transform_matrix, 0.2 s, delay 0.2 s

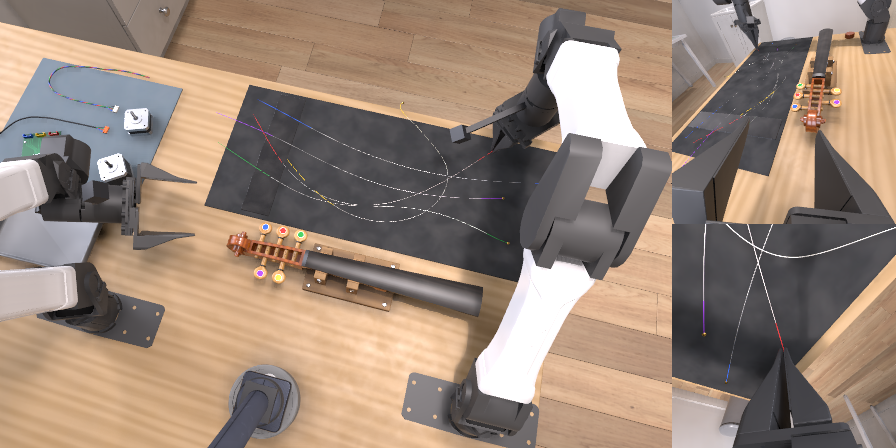R 496 -269 25, 9 -6 -99, 72 69 2, 3. L 233 181 105, 31 -88 -35, -91 -18 -37, 75. Camera 45 -99 758, 32 9 -94, 25 -97 0
right matrix: -0.684 0.724 0.090 0.496 0.722 0.689 -0.059 -0.269 -0.104 0.024 -0.994 0.025; gripper: 0.003
left matrix: -0.268 -0.911 0.314 0.233 -0.431 -0.178 -0.885 0.181 0.862 -0.372 -0.345 0.105; gripper: 0.075

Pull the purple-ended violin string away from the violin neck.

right matrix: -0.458 0.886 0.067 0.476 0.882 0.463 -0.088 -0.305 -0.109 0.019 -0.994 0.024; gripper: 0.000
left matrix: -0.267 -0.911 0.314 0.233 -0.431 -0.179 -0.884 0.181 0.862 -0.372 -0.345 0.105
